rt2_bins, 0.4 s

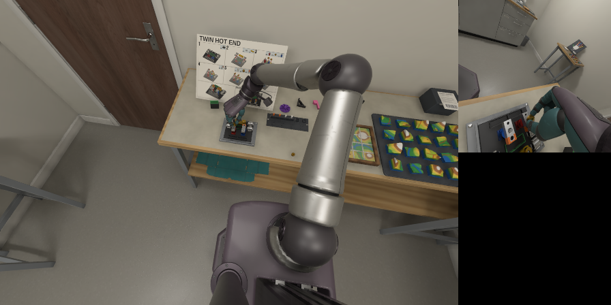R 521 213 95, -2 1 -100, -61 79 2, 3, tips 16 34 124, 16 58 126, 7 45 63, -10 43 56, -22 42 51. Base. Camera 7 163 791, 46 7 -88, 14 -99 0

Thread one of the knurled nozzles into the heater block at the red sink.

0 129 128 124 128 127 127 255 128 128 128 128 128 128 128 128 128 128 128 128 128 128 128 128 128 128
